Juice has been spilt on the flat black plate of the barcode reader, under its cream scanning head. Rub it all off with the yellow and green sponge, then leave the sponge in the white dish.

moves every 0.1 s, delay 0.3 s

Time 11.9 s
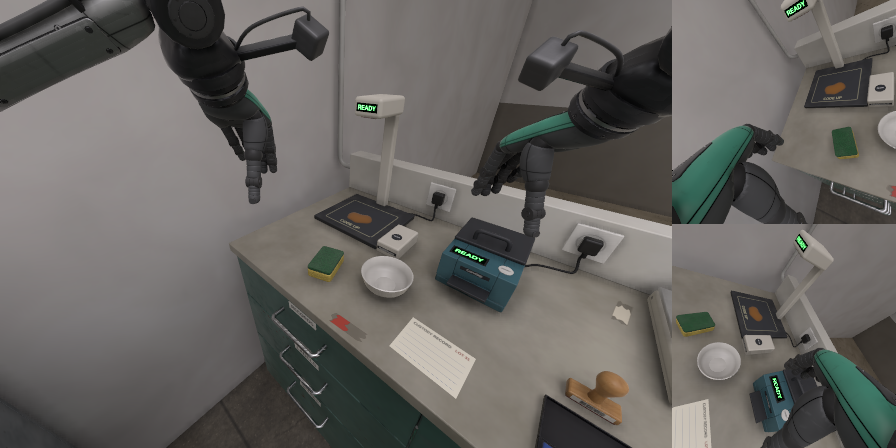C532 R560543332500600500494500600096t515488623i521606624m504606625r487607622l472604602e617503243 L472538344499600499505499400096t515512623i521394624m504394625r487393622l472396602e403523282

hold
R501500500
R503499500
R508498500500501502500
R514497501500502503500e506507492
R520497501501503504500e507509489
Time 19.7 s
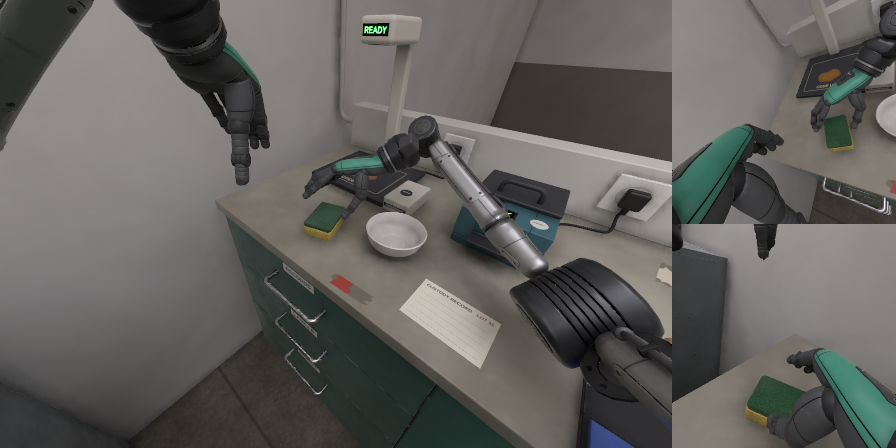C539 R500574360464590474411476539080t515522624i522615620m504620623r487618618l470608600e568564293 L472533332499600499505499400096t515512623i521394624m504394625r487393622l472396602e410536284

hold
R500509501 L500502501
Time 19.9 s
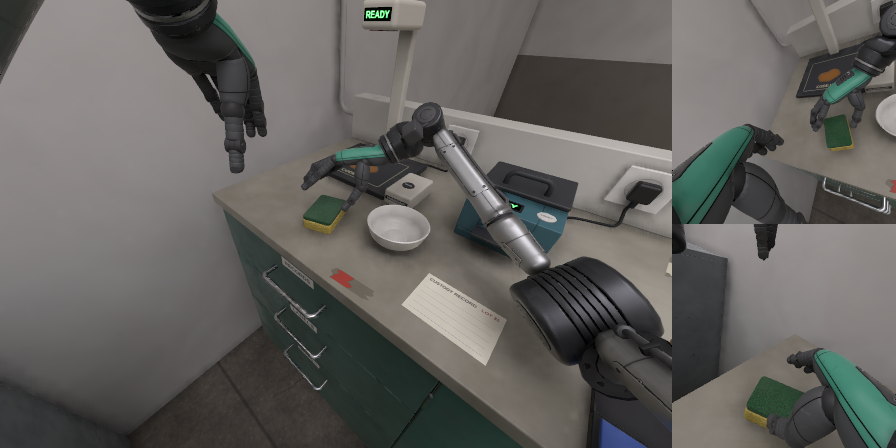C539 R500572360464590475411476538081t515522624i522615620m504620623r487618618l470608600e568563293 L472532331499600499505499400096t515512623i521394624m504394625r487393622l472396602e410535284

R501516501
R502521501
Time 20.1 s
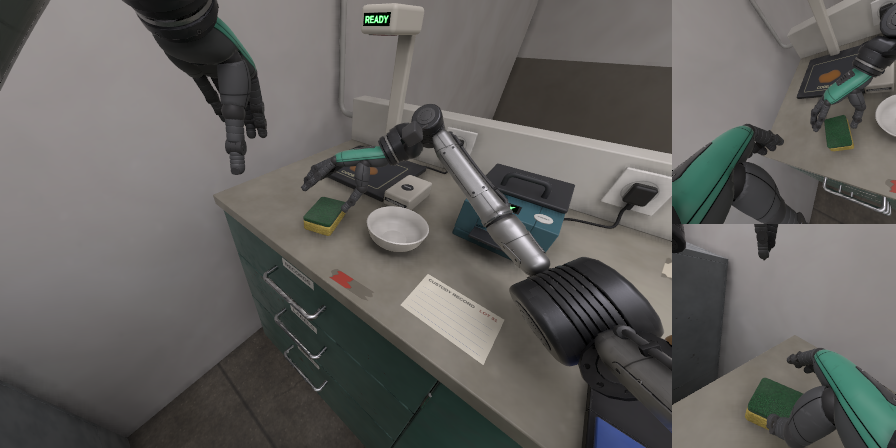C539 R500572360464590475411476538081t515522624i522615620m504620623r487618618l470609600e568563293 L472532332499600500505500400096t515512623i521394624m504394625r487393622l472396602e410536284

R502520501
R501518501500499500500
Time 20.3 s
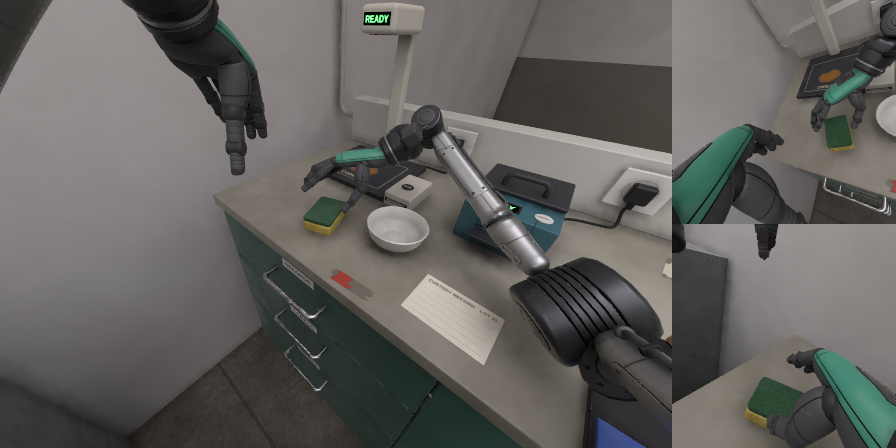C539 R500574360465590475411476538081t515522624i522615620m504620623r487618618l470609600e568564292 L472532332499600499505499400096t515512623i521394624m504394625r487393622l472396602e410536284

R501514501
R501509500
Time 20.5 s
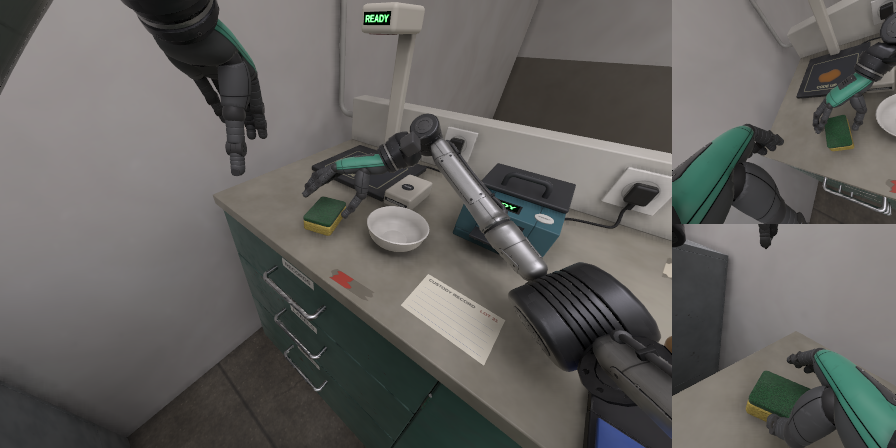C539 R500579361465590474411476538081t515522624i522615620m504620623r487618618l470609600e568566292 L472532332499600499505499400096t515512623i521394624m504394625r487393622l472396602e410536284

hold
Rt499500501
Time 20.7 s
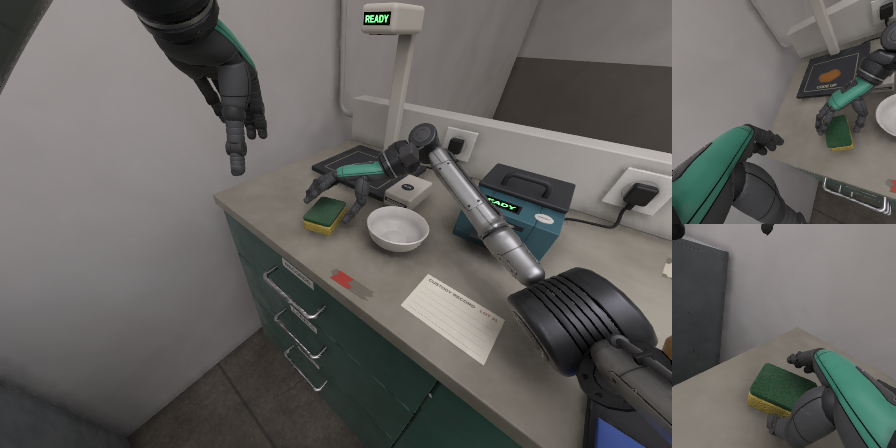C539 R500583361465590474411476537081t515522624i522616620m504620623r487618618l470609599e568567292 L472532332499600499505499400096t515512623i521394624m504394625r487393622l472396602e410536284

Rt498499501
hold
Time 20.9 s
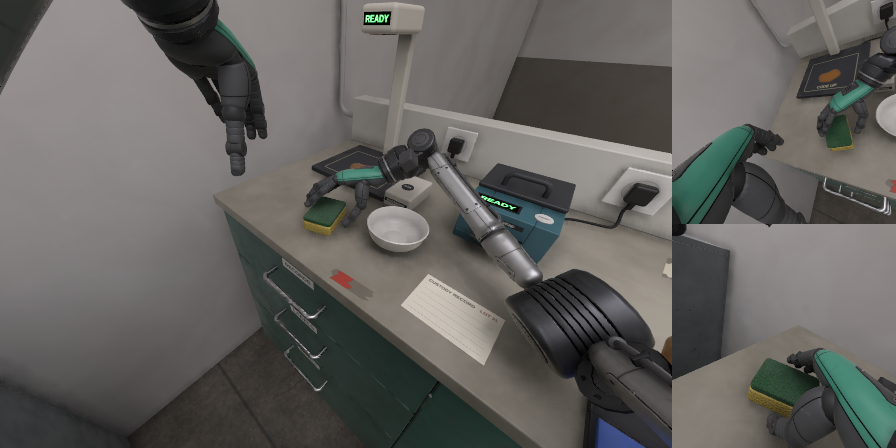C539 R501583361465590474411476537080t516523624i522616620m504620623r487618618l470609599e568567292 L472532332499600499505500400096t515512623i521394624m504394625r487393622l472396602e410536284

Rt498498501
Rt498497500e509493501
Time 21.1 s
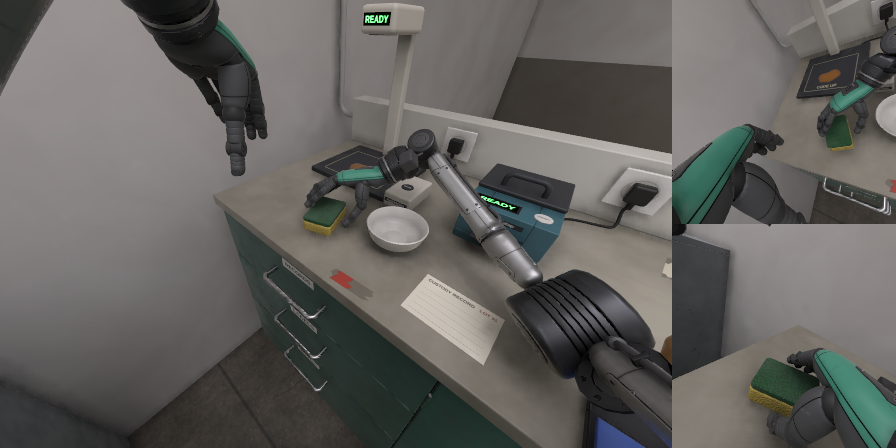C539 R501583361465590474411476537080t516523624i522616620m504620623r487618618l470609599e568567292 L472532332499600499505500400096t515512623i521394624m504394625r487393622l472396602e410536284

Rt497495500e516487502
R500502500t497493500e518483502
